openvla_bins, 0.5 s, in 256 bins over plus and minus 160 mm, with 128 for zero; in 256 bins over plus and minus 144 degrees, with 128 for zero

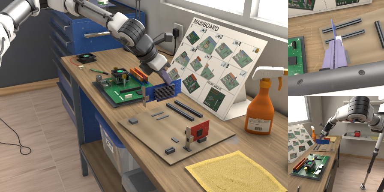R 80 -54 1071, 52 60 61, 50 36 -79, 1. Base. Camera 1363, -1 -90 -44

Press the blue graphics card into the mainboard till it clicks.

69 100 195 128 130 129 0 128 128 128
